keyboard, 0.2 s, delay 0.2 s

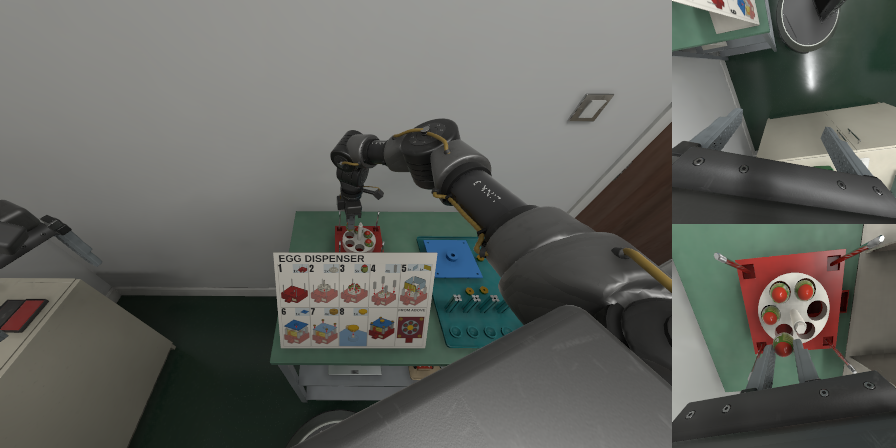R 48 617 588, 0 100 -1, 13 -1 -99, 26. L -403 313 166, 0 100 0, -39 0 -92, 110. Base. Camera 774, 0 73 68, 100 0 0

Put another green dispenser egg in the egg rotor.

R> x5
